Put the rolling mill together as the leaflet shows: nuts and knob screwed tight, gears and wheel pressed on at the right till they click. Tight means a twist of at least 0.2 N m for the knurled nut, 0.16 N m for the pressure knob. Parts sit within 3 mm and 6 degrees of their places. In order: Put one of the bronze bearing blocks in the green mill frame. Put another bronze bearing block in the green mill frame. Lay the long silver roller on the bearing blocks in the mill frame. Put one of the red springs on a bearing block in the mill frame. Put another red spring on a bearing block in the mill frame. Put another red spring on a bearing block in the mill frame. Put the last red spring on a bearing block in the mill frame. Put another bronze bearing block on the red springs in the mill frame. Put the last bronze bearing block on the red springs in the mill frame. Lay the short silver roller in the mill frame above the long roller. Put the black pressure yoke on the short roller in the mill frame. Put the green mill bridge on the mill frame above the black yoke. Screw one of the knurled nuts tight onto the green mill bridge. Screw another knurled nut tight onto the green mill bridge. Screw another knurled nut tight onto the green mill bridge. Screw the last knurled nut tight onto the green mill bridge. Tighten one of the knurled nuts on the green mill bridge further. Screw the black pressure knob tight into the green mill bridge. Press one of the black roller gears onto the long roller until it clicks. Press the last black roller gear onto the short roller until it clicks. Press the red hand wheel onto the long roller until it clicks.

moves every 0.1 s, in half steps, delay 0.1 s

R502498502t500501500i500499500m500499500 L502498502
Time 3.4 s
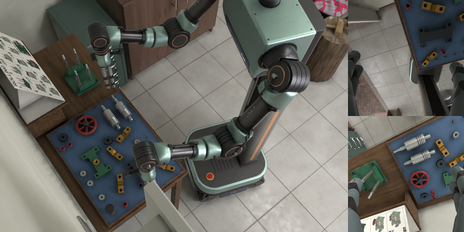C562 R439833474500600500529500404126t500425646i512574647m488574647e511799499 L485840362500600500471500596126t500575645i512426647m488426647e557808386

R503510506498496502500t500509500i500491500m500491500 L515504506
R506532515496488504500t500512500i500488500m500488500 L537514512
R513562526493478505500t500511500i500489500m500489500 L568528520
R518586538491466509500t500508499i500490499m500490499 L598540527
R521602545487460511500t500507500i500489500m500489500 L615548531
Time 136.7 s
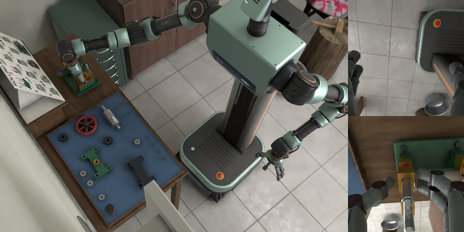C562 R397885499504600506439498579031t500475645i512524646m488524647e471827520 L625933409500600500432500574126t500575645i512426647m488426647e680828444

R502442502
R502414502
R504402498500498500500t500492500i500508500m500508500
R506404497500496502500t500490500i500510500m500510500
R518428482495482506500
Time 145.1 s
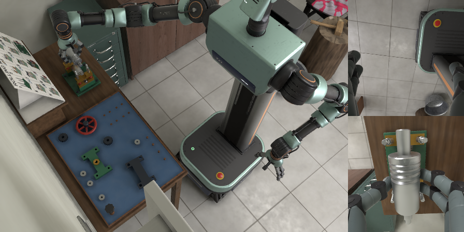C562 R393862514501600499421500438033t500474645i512524646m488524646e469818536 L625933409500600500432500574126t500575645i512426647m488426647e680828444

R504542498
R504546500
R504548498
R504546498
R504538500
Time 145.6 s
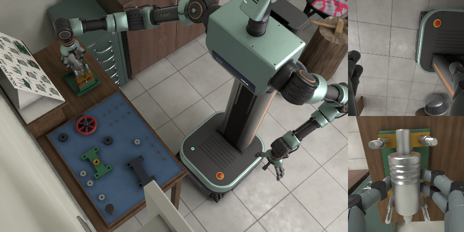C562 R393874514500600499421500438033t500474645i512524646m488524646e470821534 L625933409500600500432500574126t500575645i512426647m488426647e680828444

R504530500
R504522500
R504516498
R504504498
hold
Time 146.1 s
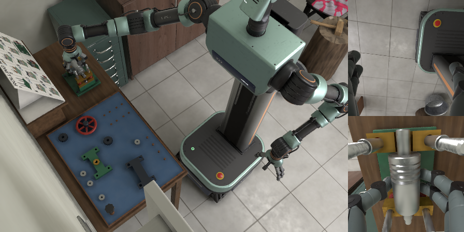C562 R393885514500600499421500438033t500474645i512524646m488524646e471824532 L625933409500600500432500574126t500575645i512426647m488426647e680828444

hold
R504496500t500516495i500488497m500488497
Rt500505499i500496499m500496499
Rt500499500i500501500m500501500
Rt500498500i500502500m500502500
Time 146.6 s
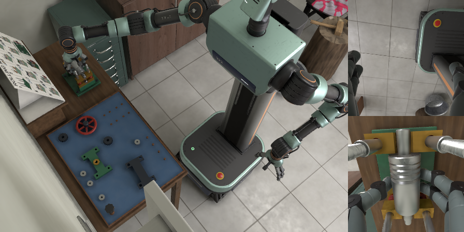C562 R393885514500600499421500438035t500473645i512526647m488525647e471824532 L625933409500600500432500574126t500575645i512426647m488426647e680828444

Rt500497500i500503500m500503500
Rt500496500i500504500m500504500
Rt500494500i500505500m500506500
Rt500496500
Rm500503500
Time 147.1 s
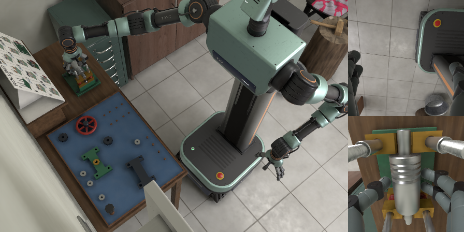C562 R394885514500600499421500438047t500467645i512531647m488531647e471824532 L625933409500600500432500574126t500575645i512426647m488426647e679828444

hold
R502494500i500501500
R502478500
R502458500
R502430500
R502410500t500499500
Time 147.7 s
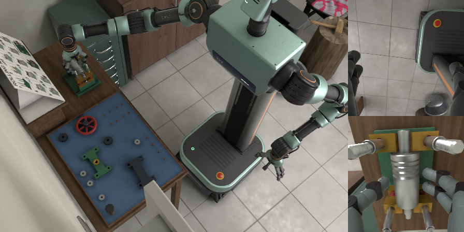C562 R394881514500600499421500438048t500467645i512532647m488532647e471823533 L625933409500600500432500574126t500575645i512426647m488426647e679828444

R502406498
R505420489
R515446457500502500500
R523476424500504500500
R534502397500506500500
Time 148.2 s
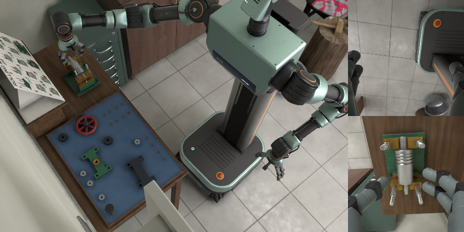C562 R395860508500600499421499439049t500466645i512532647m488532647e469820532 L625933409500600500432500574126t500575645i512426647m488426647e680828444

R541514386500506500500
R549522385500506500500
R553524387500506500500
R557528390500506500500
R559526392498506500500
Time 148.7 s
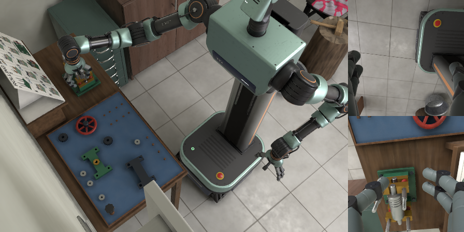C562 R405865481499600500418499443049t500466645i512532647m488532647e472829518 L625933408500600500432500574126t500575645i512426647m488426647e679828444

R563528392498506502500
R566528397500506502500
R570528399500506500500
R572528397498506500500
R576530402498506500500
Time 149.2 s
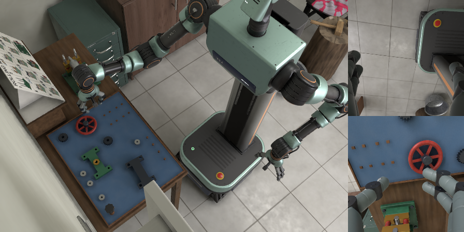C562 R424873450499600499414498448049t500466645i512532647m488532647e486841494 L625933408500600500432500574126t500575645i512426647m488426647e679828444

R579530404500506500500
R583530407500506502500
R585530411500506502500
R584532417500506500500
R583536423498506500500
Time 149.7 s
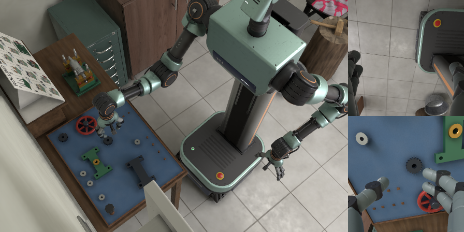C562 R445882425498600499412498453049t500466645i512532647m488532647e504845476 L625933408500600500432500574126t500575645i512426647m488426647e680828444

R567538443
R544536467
R522522486500502500500
hold
hold
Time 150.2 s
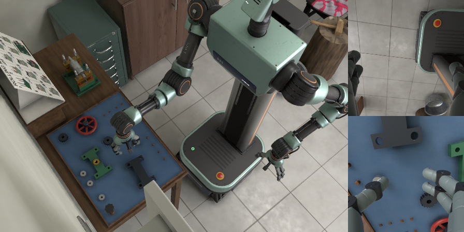C562 R458890413498600499410498456049t500466645i512532647m488532647e513845471 L625933408500600500432500574126t500575645i512426647m488426647e680828444

hold
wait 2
R500500504
R497502506
hold
hold
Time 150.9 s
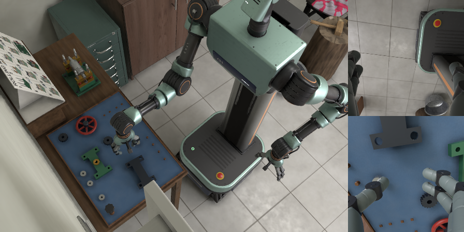C562 R457891414498600499410498456049t500466645i512532647m488532647e512845471 L625933408500600500432500574126t500575645i512426647m488426647e680828444

hold
B500504503
B500515514
B501528527
B501536533
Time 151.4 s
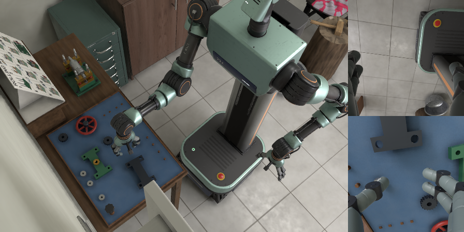C562 R459891411498600498411498455049t500466645i512532647m488532647e514845468 L628933408501600500431501572126t500575645i512426647m488426647e682829443

B501532529
B500520518
hold
hold
hold
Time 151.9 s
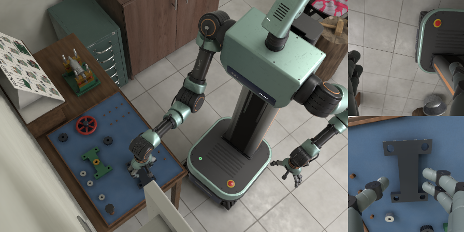C562 R477890388497600499415497447049t500466645i512532647m488532647e524845452 L644934400499600501425499567126t500575645i512426647m488426647e693828442

hold
hold
hold
hold
hold
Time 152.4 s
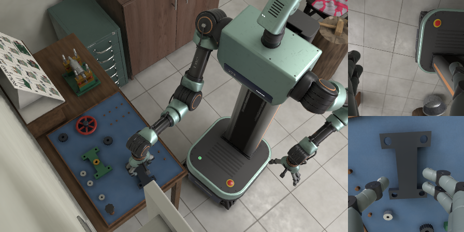C562 R475891390498600499415498447049t500466645i512532647m488532647e524845453 L643933401500600500426500567126t500575645i512426647m488426647e693828442

hold
R496516502
R494532499
R496542500
R498542502
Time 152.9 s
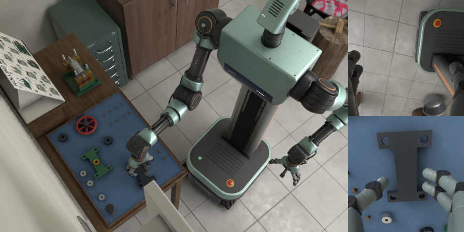C562 R474894390498600499415498447049t500466645i512532647m488532647e523845453 L642933401500600500426500567126t500575645i512426647m488426647e693828442

R500534504
R502522502
R502512502
hold
hold
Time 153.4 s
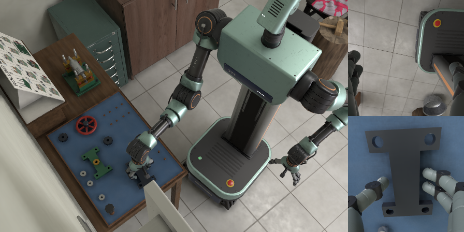C562 R474903390498600499415498448049t500466645i512532647m488532647e523846454 L642933401500600500426500567126t500575645i512426647m488426647e693828442

Rt500504500i500496500m500495500
Rt500512500i500488500m500488500
Rt500512500i500488500m500488500
Rt500502499i500498499m500498499
Rt500509496i500493497m500492497
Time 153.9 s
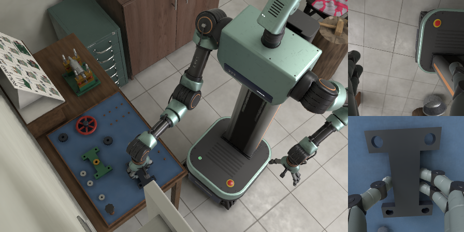C562 R474903390498600499415498448035t500474646i512525647m488525647e523846454 L642933401500600500426500567126t500575645i512426647m488426647e693828442

Rt500520492i500485494m500485494
Rt500526490i500480494m500479493
Ri500481494
Ri500480494m500479493
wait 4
R500494500
hold
hold
R500480500
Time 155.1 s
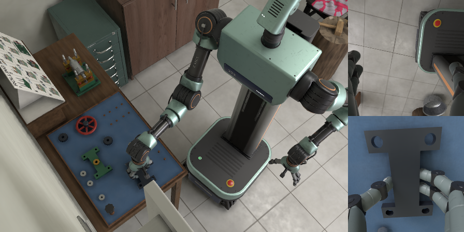C562 R474903390498600499415498448032t500475645i512524646m488524646e523846454 L642933401500600500426500567126t500575645i512426647m488426647e693828442

R497464506
R483446524
R464434550
R446434572500498500500
R434444587
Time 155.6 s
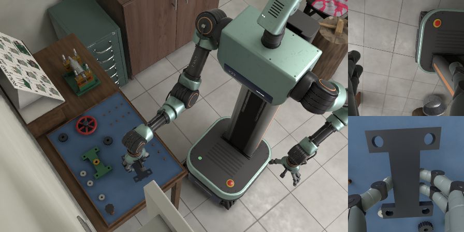C562 R467890399498600498415497447032t500475645i512524646m488524646e518847459 L642933401500600500426500567126t500575645i512426647m488426647e693828442

R429452595500496500500
R426454598
R426456598500496500500
R429456597
R426456598500498498500
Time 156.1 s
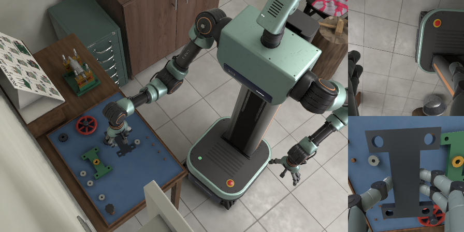C562 R449880421498600498417497444032t500475645i512524646m488524646e504848475 L642933401500600500426500567126t500575645i512426647m488426647e693828442

R429458597500496498500
R429458595
R427456596500498502500
R429456595500498500500
R431458595502496500500
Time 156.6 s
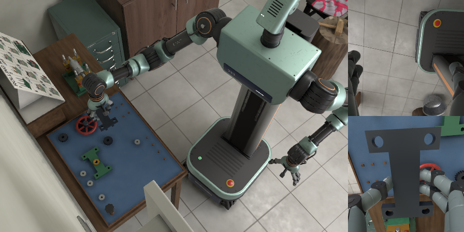C562 R429870447499600498418498442032t500475645i512524646m488524646e487838497 L642933401500600500426500567126t500575645i512426647m488426647e693828442

R429456597
R429456595500496502500
R429456595
R431458595500498500500
R429460597500496500500
